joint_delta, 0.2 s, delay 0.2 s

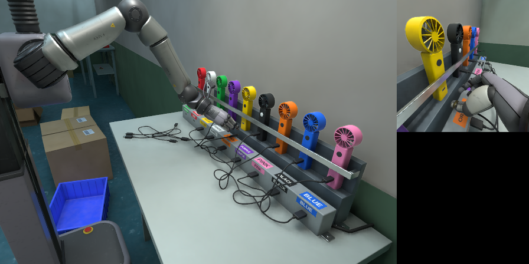R joints 122 2 -7 94 63 37 35, 614 -311 915, 74 -5 -68, -5 -100 1, 12, tips 12 22 104, 13 57 106, 5 37 62, -8 34 55. Torso joints 775. Base. Camera 107 -941 1269, 45 78 -43, 87 -49 1

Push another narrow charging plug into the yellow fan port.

R487524501520398499561501t500498500i500501500m500500500r500500500 B500500500
